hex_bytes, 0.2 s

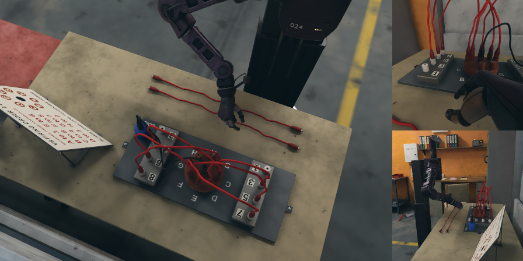R 150 1103 527, 57 76 -31, -48 0 -88, 13, tips 13 21 104, 12 57 106, 5 36 62, -8 34 55, -18 33 50. Base. Camera 1178, 0 91 41, 100 1 0

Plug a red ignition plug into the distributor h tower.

9C27369ED81D7CA7E3D99800800800800800800800800800800800800800800800800800800
